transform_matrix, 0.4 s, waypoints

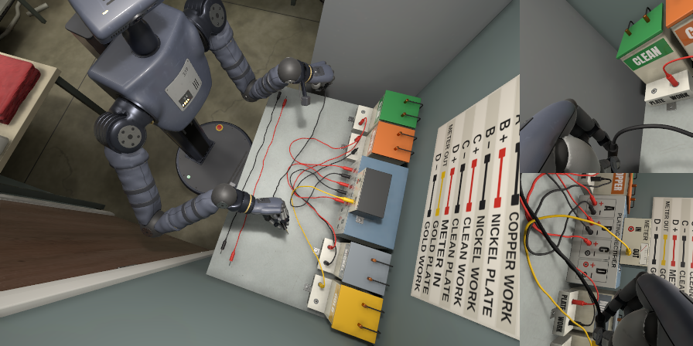R 581 -219 157, 69 -39 -61, 55 83 10, 0, tips 16 37 124, 16 59 125, 7 45 62, -10 43 56, -22 41 51. L 482 299 157, 6 25 -97, -71 -67 -22, 1, tips 15 -35 124, 16 -57 126, 7 -45 62, -10 -43 56, -22 -42 50. Base. Camera 573 -275 975, -17 20 -97, 88 48 -5
right matrix: -0.467 0.547 0.695 0.581 0.400 0.831 -0.386 -0.219 -0.789 0.098 -0.607 0.157; gripper: 0.000; thumb: 0.016 0.037 0.124; index: 0.016 0.059 0.125; middle: 0.007 0.045 0.062; ring: -0.010 0.043 0.056; little: -0.022 0.041 0.051
left matrix: 0.704 -0.708 0.063 0.482 -0.697 -0.670 0.254 0.299 -0.137 -0.222 -0.965 0.157; gripper: 0.001; thumb: 0.015 -0.035 0.124; index: 0.016 -0.057 0.126; middle: 0.007 -0.045 0.062; ring: -0.010 -0.043 0.056; little: -0.022 -0.042 0.050
base: 0.000 0.000 0.000

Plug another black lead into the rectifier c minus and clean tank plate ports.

right matrix: -0.543 0.309 0.781 0.621 0.300 0.940 -0.164 -0.166 -0.784 0.145 -0.603 0.148; thumb: 0.018 0.058 0.116; index: 0.020 0.037 0.116; middle: 0.007 0.045 0.063; little: -0.021 0.041 0.052
left matrix: 0.795 -0.566 0.219 0.528 -0.592 -0.802 0.074 0.320 0.134 -0.189 -0.973 0.143; gripper: 0.000; thumb: 0.017 -0.048 0.120; index: 0.018 -0.042 0.121; little: -0.021 -0.042 0.050
